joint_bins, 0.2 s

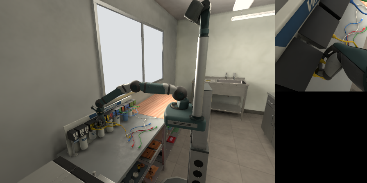R joints -12 74 47 57 124, 741 166 169, 25 57 -79, -27 -74 -62, 6, tips 17 32 105, 19 60 108, 6 46 62. Torso joints 794. Base. Camera -1 1002 768, 36 -90 -25, -93 -37 -4

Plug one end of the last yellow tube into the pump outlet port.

129 127 130 128 127 49 127 122 128 127 134 128 128 127 133 128 128 128 128
